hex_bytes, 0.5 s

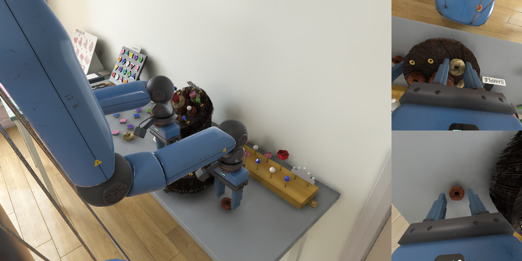R 81 586 543, 0 100 0, -64 0 77, 51. L -102 514 655, 0 100 0, -64 0 77, 37. Camera 620, -1 54 84, 100 2 0

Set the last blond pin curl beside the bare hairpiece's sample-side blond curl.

8057FE8D780080080073F800800800800800800AC6
